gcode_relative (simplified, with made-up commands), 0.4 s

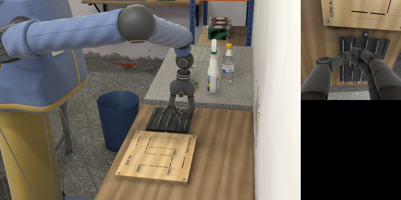R 641 120 66, -7 -1 -100, -98 -16 7, 0, tips 0 -10 175, 15 8 177, -15 8 178. Base. Camera 1135 -1424 936, -34 83 -44, 93 36 -4

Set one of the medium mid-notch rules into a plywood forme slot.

G91 G1 X2.7 Y-19.0 Z8.9
